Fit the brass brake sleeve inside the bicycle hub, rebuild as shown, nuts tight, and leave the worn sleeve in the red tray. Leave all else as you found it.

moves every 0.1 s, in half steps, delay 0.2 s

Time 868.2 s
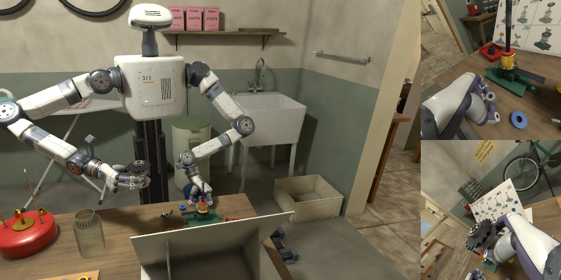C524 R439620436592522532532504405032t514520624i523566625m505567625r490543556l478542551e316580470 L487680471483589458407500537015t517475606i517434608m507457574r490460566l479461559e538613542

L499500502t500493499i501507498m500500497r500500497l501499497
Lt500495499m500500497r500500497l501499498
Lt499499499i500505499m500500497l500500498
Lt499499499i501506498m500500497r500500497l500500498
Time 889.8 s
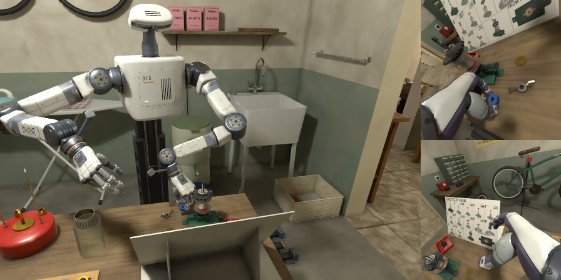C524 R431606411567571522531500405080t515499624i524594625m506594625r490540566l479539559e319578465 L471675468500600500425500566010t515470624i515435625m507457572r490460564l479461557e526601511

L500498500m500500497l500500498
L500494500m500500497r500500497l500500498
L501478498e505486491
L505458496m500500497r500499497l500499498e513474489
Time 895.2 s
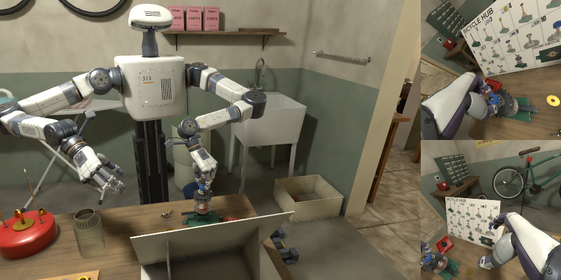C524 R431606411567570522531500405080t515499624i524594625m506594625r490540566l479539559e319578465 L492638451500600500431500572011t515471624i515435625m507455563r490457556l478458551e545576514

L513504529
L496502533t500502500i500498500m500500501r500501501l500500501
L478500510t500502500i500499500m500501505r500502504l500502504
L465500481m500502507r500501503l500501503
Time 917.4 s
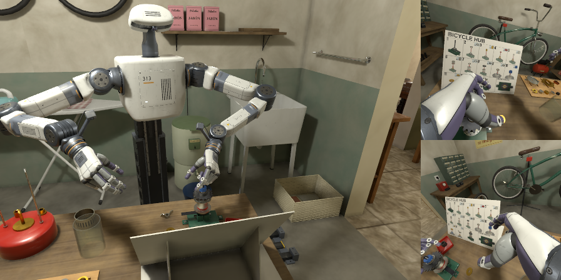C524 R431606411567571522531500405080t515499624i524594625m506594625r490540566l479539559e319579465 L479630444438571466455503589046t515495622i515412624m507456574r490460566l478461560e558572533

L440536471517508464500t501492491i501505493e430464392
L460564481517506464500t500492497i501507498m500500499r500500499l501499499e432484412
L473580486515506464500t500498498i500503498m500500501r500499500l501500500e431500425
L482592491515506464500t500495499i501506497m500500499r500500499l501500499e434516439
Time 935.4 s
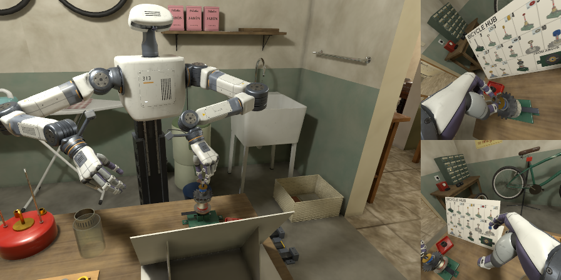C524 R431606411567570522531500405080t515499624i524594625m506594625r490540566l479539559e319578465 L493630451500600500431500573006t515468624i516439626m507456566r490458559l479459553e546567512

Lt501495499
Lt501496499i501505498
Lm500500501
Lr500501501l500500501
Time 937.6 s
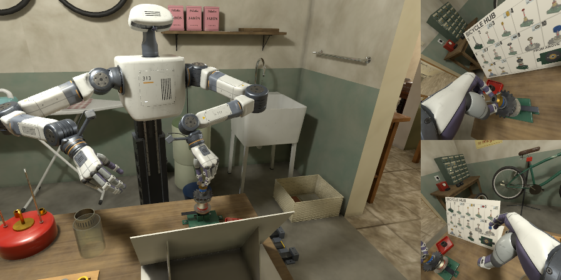C524 R431606411567570522531500405080t515499624i524594625m506594625r490540566l479539559e319578465 L493634452500600500431500573006t515468624i516440625m507456566r490458559l478459553e546570513

hold
hold
L501500498t501492498i501507498r500500499
L500498500t500497499i500503499
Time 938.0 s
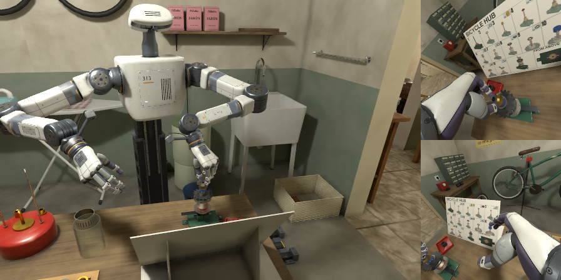C524 R431606411567570522531500405080t515499624i524594625m506594625r490540566l479539559e319578465 L493634452500600500431500573006t515468624i515440625m507455563r490457557l478458552e546570513

L500494500t500501500i500499500r500500501
L500492500t500503500i500497500r500500501
L496492500t500504500i499496500
L491492499t500514500i499485500m500500502r500502502l501502502
L488494500t500520500i500479500m500503505r500502504l501502503
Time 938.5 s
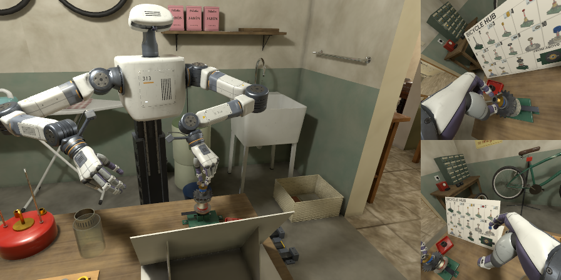C524 R431606411567570522531500405080t515499624i524594625m506594625r490540566l479539559e319578465 L493632452500600500431500573010t515471624i515437626m507455563r490457557l478458552e546569513

L485494498m500503506r500501503l501503504
L467496501m499501508r500500502l500501505
L447498506r500499504
L443502521m500499504
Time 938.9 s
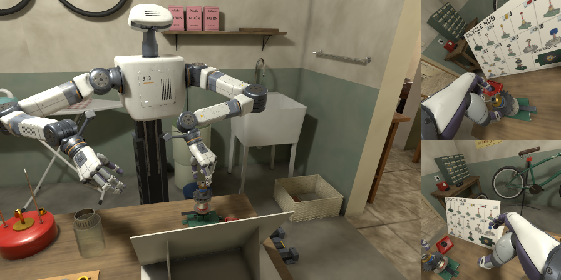C524 R431606411567571522531500405080t515499624i524594625m506594625r490540566l479539559e319578465 L490631451500600500431500573038t515490624i515417626m507458570r490459561l479462556e544569511

L456502539m500499502l501500502e480508483
L482502552r500500502
L508500556m500500501r500501501
L537500543i499505500
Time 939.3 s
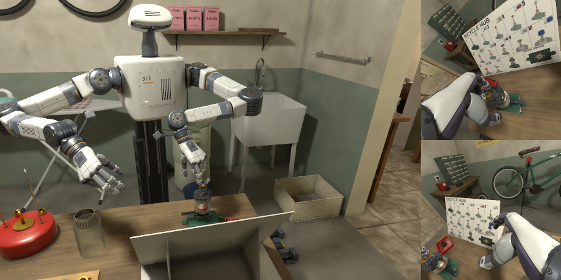C524 R431606410567570522531500405080t515499624i524594625m506594625r490540566l479539559e319579465 L481631457500600499431500573042t515491624i515412625m506456574r490458564l479461559e540571507

L555500522r500501501
L559502491i498503499
L550502465e519484519
L523502446i499498500e495488492
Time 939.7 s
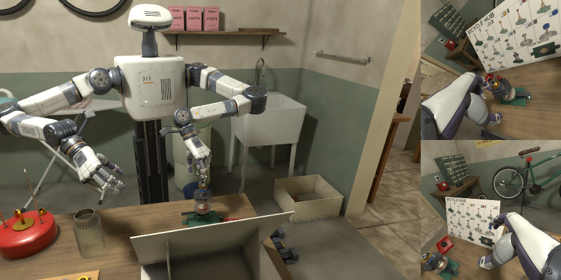C524 R431606411567570522531500405080t515499624i524594625m506594625r490540566l479539559e319579465 L489631463500600500432500573038t515491624i515419625m506457574r490460566l479461559e547571515

L493502442i499496500e475494471
L461502456i500495500
L446500477i500495500
L444500508500500500500i501496501
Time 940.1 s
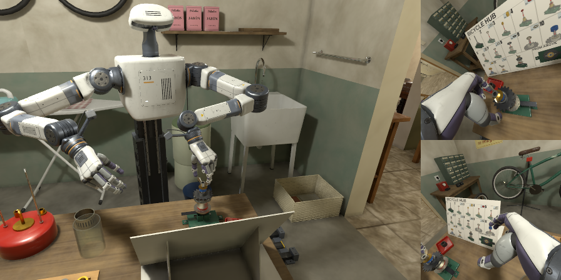C524 R432606411567571522531500405080t515499624i524594625m506594625r490540566l479539559e319578465 L489632453500600500431500573039t515491624i514418625m506457574r490460566l479461559e544569511

L456500534
L480500553i502502501e499506502
L507500558i502505500e521498520
L536500545i501507500
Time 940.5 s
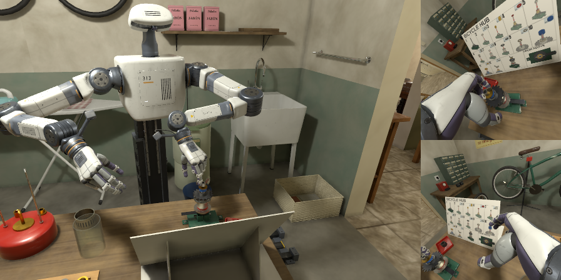C524 R431606410567570522531500405080t515499624i524594625m506594625r490540566l479539559e319578465 L481632457500600500431500573043t515491624i515410625m506457574r490460566l479461559e540572507

L555502524i499507500
L560502494i498505500
L550502467
L525502447
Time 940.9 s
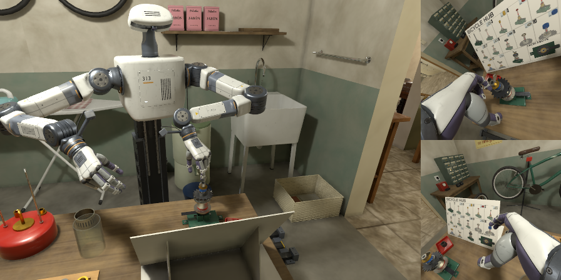C524 R431606411567570522531500405080t515499624i524594625m506594625r490540566l479539559e319578465 L488632463500600500432500573039t515491624i516419626m506457574r490460566l479461559e547570514

L499502441i498497500e477492472
L467502454i499496500
L449500476i499495500
L445500506
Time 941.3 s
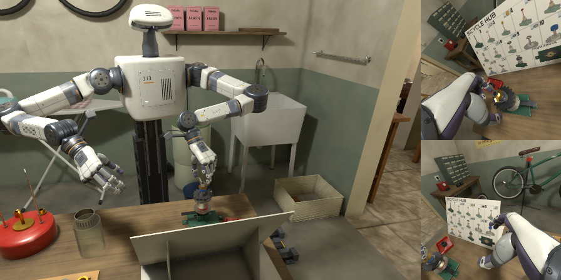C524 R432606411567571522531500405080t515499624i524594625m506594625r490540566l479539559e319579465 L490632453500600500431500573038t515491624i514419626m506457574r490460566l479461559e544569511

L453500532i501498499
L479500550i502501500
L502500558i502504500
L533500546i501506500e538490534
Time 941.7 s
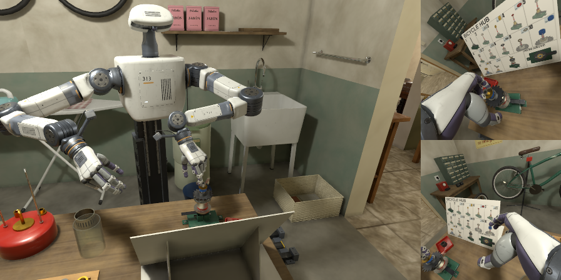C524 R431606410567570522531500405080t515499624i524594625m506594625r490540566l479539559e319579465 L481632457500600500431500573043t515491624i514410625m506457574r490460566l479461559e540572507

L553502528i499506500
L560500497i499505500
L553502471i498501500
L528502449
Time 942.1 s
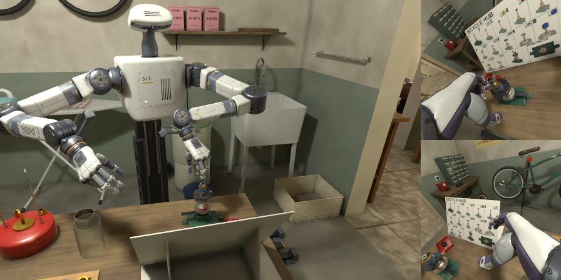C524 R431606411567570522531500405080t515499624i524594625m506594625r490540566l479539559e319579465 L488632463500600500432500573039t515491624i516419625m506457574r490460566l479461559e547570514

L500502442i498496500
L468500453e464498459
L449500472i500496500
L444500503i501497500
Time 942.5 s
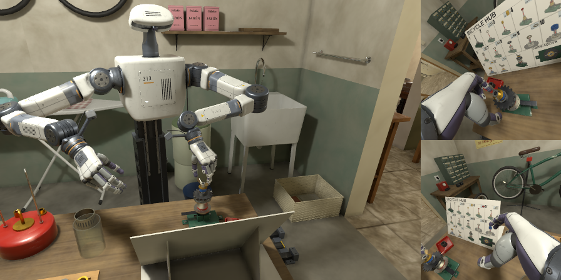C524 R432606411567571522531500405080t515499624i524594625m506594625r490540566l479539559e319579465 L490633453500600500431500573039t515491624i514418625m506457574r490460566l479461559e544570511

L454500530
L476502551i502501501
L501502557
L530502546i501505501e534494532
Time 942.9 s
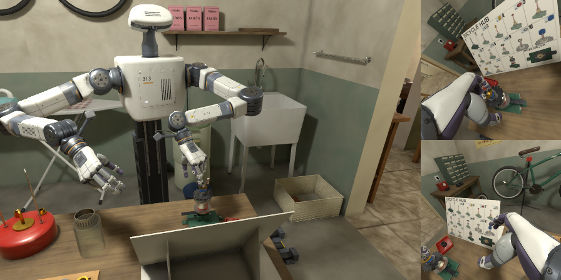C524 R431606410567570522531500405080t515499624i524594625m506594625r490540566l479539559e319579465 L481632457500600500431500573043t515491624i515411625m506457574r490460566l479461559e540572507

L552502529i499506500e541486541
L561500500i498505500
L554500472
L531502449
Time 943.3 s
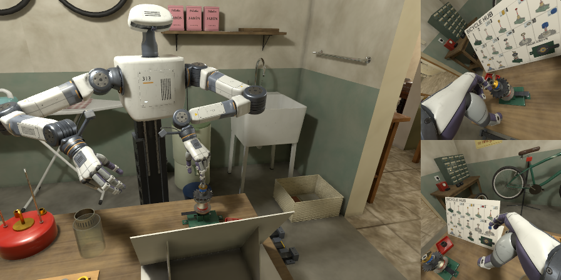C524 R431606411567570522531500405080t515499624i524594625m506594625r490540566l479539559e319578465 L488633463500600500432500573039t515491624i516419626m506457574r490460566l479461559e546570514

L501502440
L469500451i499496499
L451500468i500496499e460500457
L462500486i500496499e471502471
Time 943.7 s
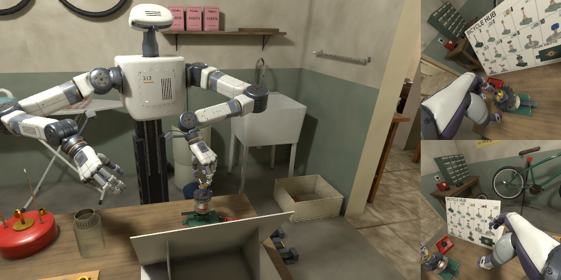C524 R432606411567571522531500405080t515499624i524594625m506594625r490540566l479539559e319578465 L490633453500600500431500573039t515491624i514418626m506457574r490460566l479461559e544570512

Li501498500e487500487
L497500501
Li501501501
Li501502500
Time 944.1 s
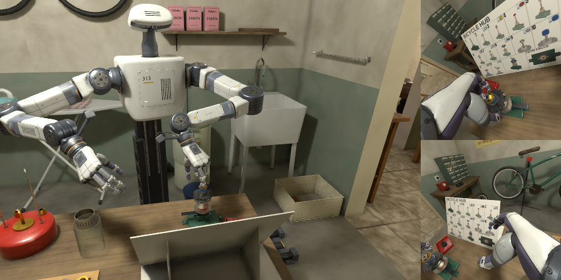C524 R431606411567570522531500405080t515499624i524594625m506594625r490540566l479539559e319578465 L485633451500600500431500573041t515491624i514413625m506457574r490460566l479461559e541570508

L497500501i501503500
L494500506
L490500508i501503500
L490500508i501504501
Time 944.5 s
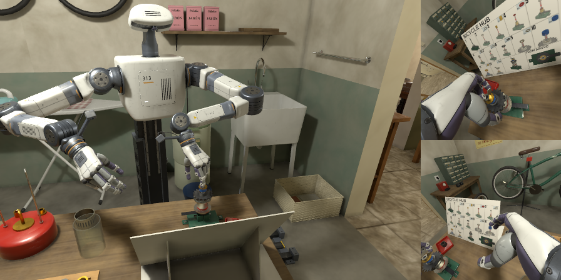C524 R431606411567570522531500405080t515499624i524594625m506594625r490540566l479539559e319578465 L485633452500600500431500573041t515491624i515414625m506457574r490460566l479461559e541570508

L489500507
L490500508
L489502510i500505500
L491502511i500505500
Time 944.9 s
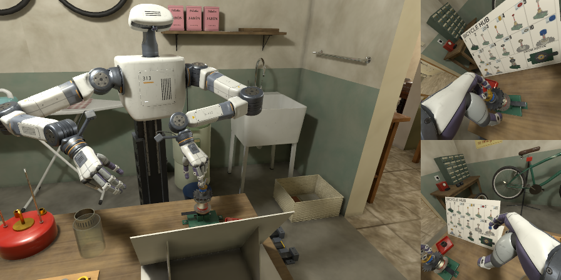C524 R431606411567571522531500405080t515499624i524594625m506594625r490540566l479539559e319578465 L483633453500600500431500573041t515491624i516414626m506457574r490460566l479461559e540571507

L493500512i500506500
L494500513
L494500513
L495500516i499507500
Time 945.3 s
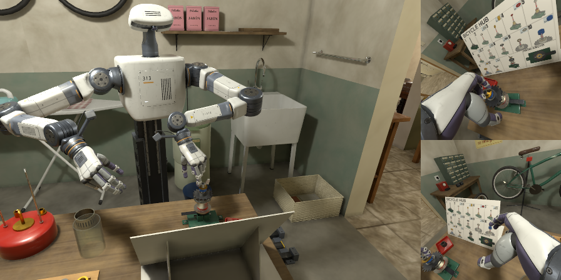C524 R431606410567570522531500405080t515499624i524594625m506594625r490540566l479539559e319578465 L481633455500600500431500573041t515491624i516414626m506457574r490460566l479461559e539571507

L497500517
L499500518i499509499
L500502519i499510499
L502502520i499512499
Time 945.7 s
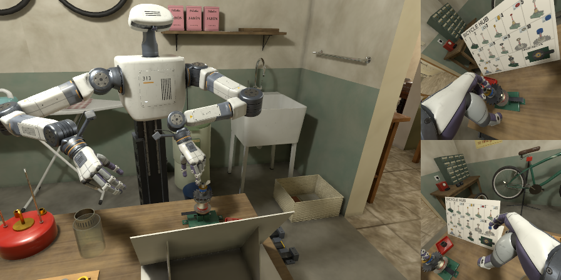C524 R431606410567570522531500405080t515499624i524594625m506594625r490540566l479539559e319578465 L481633457500600500432500573042t515491624i516411625m506457574r490460566l479461559e540572507

L505500519
L506500520i498514500
L506500520
L510500522i497515499e506496506
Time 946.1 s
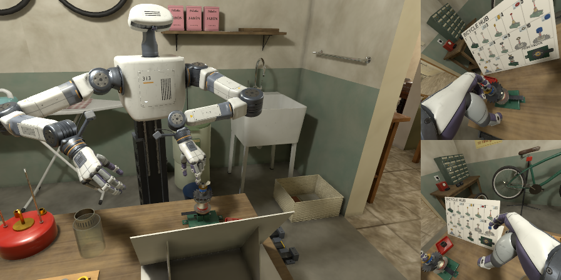C524 R431607410567570522531500405080t515499624i524594625m506594625r490540566l479539559e319578465 L481633458500600499432500573042t515491624i518411625m506457574r490460566l479461559e541572508

L512500523i497517499e508496507
L514500523i495518499e509496508
L517500522e508500510
L519502523i494518499e508500510
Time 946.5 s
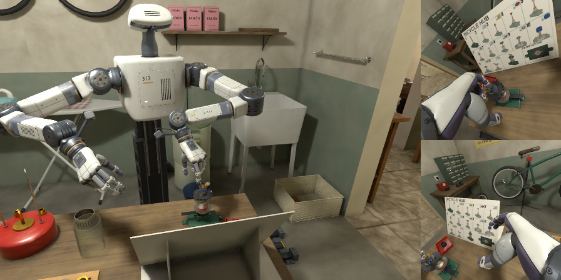C524 R431607410567570522531500405080t515499624i524594625m506594625r490540566l479539559e319578465 L481633460499600499433500574042t515491624i519412625m506457574r490460566l479461559e542571509

L500498504500500500500i494518498
hold
Li495517498
hold
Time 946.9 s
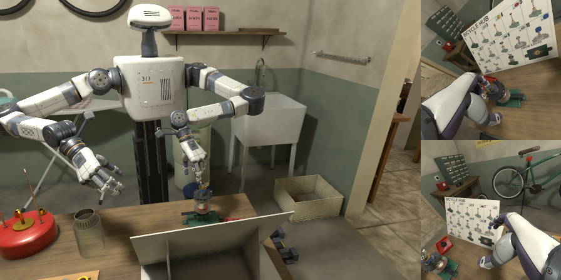C524 R431607410567570522531500405080t515499624i524594625m506594625r490540566l479539559e319578465 L481633459499600499434500575040t515491624i515417625m506457574r490460566l479461559e542571509

hold
R500498504 Li497514499
L501496505t500510500i496503501
L497488493t500520500i495493502
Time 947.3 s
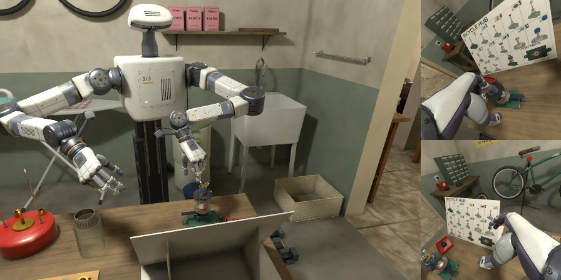C524 R431607410567570522531500405080t515499624i524594625m506594625r490540566l479539559e319578465 L481633459499600499434500575039t515491624i514417625m506457574r490460566l479461559e542571509

L503466488i495489500
L518436490i496485497
L543416498i500488497e532450524
L569416509i503489498e553440548
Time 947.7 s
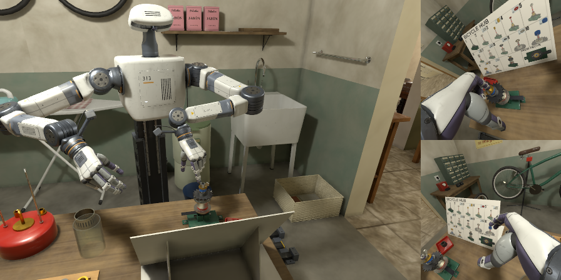C524 R431606411567570522531500405080t515499624i524594625m506594625r490540566l479539559e319578465 L482627458499600499433500575063t515510624i511408627m506457574r490460566l479461559e542568509

L587422518i504492498
L593428521i503496499
L586434520
L569448514
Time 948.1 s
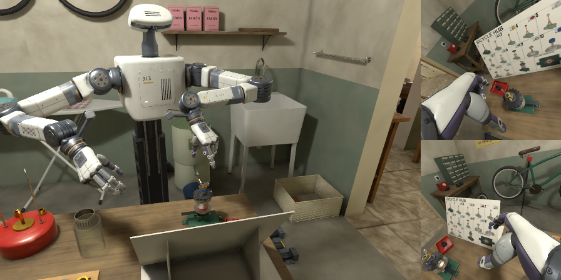C524 R431606411567570522531500405080t515499624i524594625m506594625r490540566l479539559e319579465 L497611460499600499433500574069t515511623i515397624m506457574r490460566l479461559e553558520

L544466508
L521484504
hold
hold
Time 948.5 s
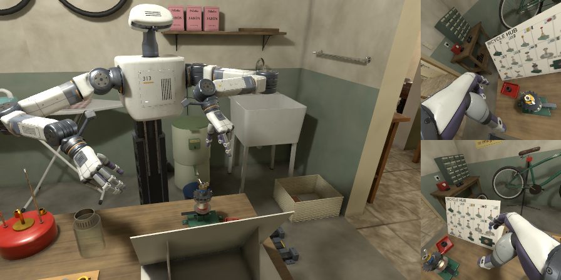C524 R431606411567570522531500405080t515499624i524594625m506594625r490540566l479539559e319579465 L507604462499600499433500574069t515511623i515396624m506457574r490460566l479461559e559554530

hold
hold
hold
hold
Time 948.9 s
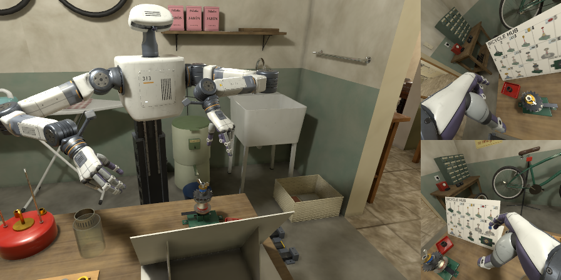C524 R431606411567570522531500405080t515499624i524594625m506594625r490540566l479539559e319579465 L507604462499600499433500574069t515511623i515396624m506457574r490460566l479461559e559554530

hold
hold
hold
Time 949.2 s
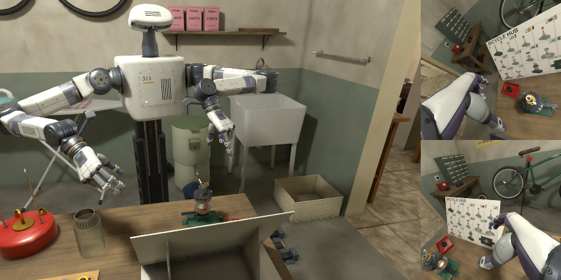C524 R431606411567570522531500405080t515499624i524594625m506594625r490540566l479539559e319579465 L507604462499600499433500574069t515511623i515396624m506457574r490460566l479461559e559554530

hold
hold
hold
hold
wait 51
done
